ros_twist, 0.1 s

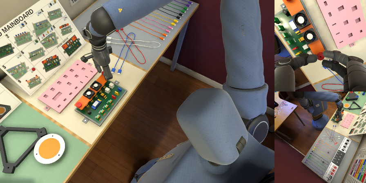R 627 39 825, 0 1 -100, 99 -13 0, 13, tips 0 -19 159, 15 16 161, -15 16 161. Base. Camera 72 258 1618, 41 -31 -85, -57 -82 3

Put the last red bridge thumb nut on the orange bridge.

twist: {linear: {x: -0.007, y: -0.002, z: -0.009}, angular: {x: -0.02, y: 0.05, z: -0.03}}
gripper: {position: 0.000}
thumb: {thumb_x: 0.000, thumb_y: 0.000, thumb_z: 0.000}
index: {index_x: 0.000, index_y: 0.000, index_z: 0.000}
middle: {middle_x: 0.000, middle_y: 0.000, middle_z: 0.000}
cmd_vel: {linear: {x: 0.000, y: 0.000}, angular: {z: 0.00}}
